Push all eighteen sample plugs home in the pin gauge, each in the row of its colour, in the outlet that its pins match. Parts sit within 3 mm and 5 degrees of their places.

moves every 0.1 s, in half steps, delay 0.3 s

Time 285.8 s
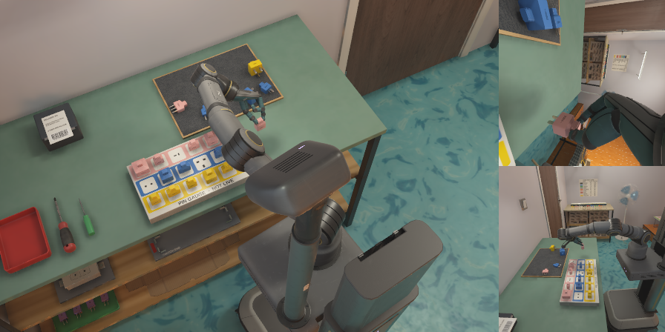C559 R492814486538569439585500553003t513527604i513550605m505534554e482766427

B515563485
B514561485
B513557487
B512553487
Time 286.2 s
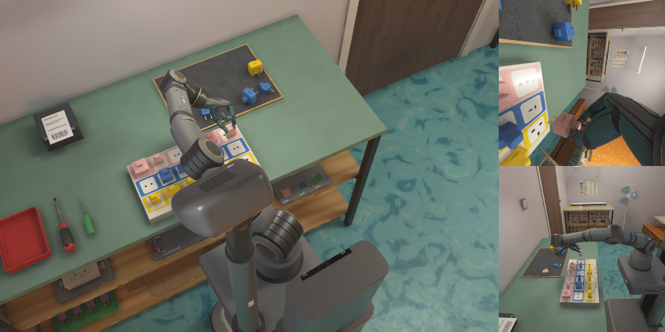C559 R468814478535569437587500549003t513527604i513550605m505534554e451766419

B511549489
B510545489
B509540491
B508535491
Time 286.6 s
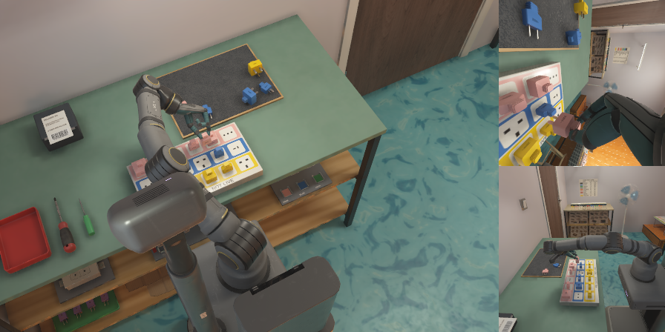C559 R450814473533569436589500546003t513527604i513550605m505534554e432766415

B507530493
B506525494
B505520495
B504516496
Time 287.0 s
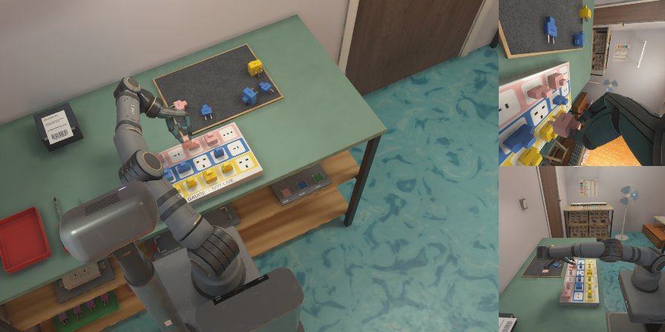C559 R438814471531569435590500544003t513527604i513550605m505534554e421766413

B502511498
hold
hold
hold
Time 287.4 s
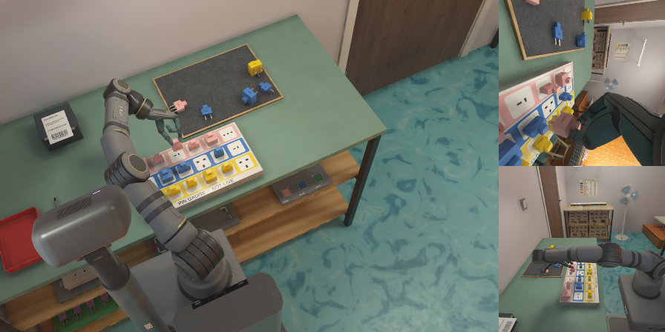C559 R431814469530569435591500542003t513527604i513550605m505534554e413766412

hold
hold
R500512508500498500500
R496524517
